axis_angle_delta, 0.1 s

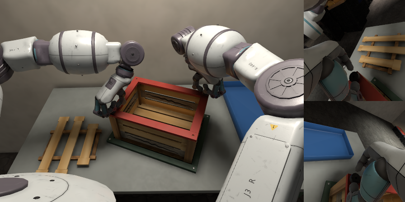R 834 -157 188, 0 1 -100, -33 -94 -1, 20, tips 24 30 133, 25 87 135, 9 54 93. L 611 174 191, -1 -1 -100, 92 -39 0, 20, tips 24 -30 133, 25 -86 135, 9 -54 93. Base. Camera 191 -175 764, 65 28 -71, 36 -93 -3

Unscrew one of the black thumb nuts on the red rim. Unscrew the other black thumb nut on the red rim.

right position: -0.1 0.2 -0.1; rotation: -0.36 0.64 -0.68 0.9; gripper: 2.0; thumb: 0.0 0.0 0.0; index: 0.0 0.0 0.0; middle: 0.0 0.0 0.0
left position: 0.0 0.1 0.1; rotation: 0.87 -0.34 -0.34 0.9; gripper: 2.0; thumb: 0.0 0.1 0.0; index: 0.0 0.0 0.0; middle: 0.0 0.0 0.0
base: 0.0 0.0 0.0
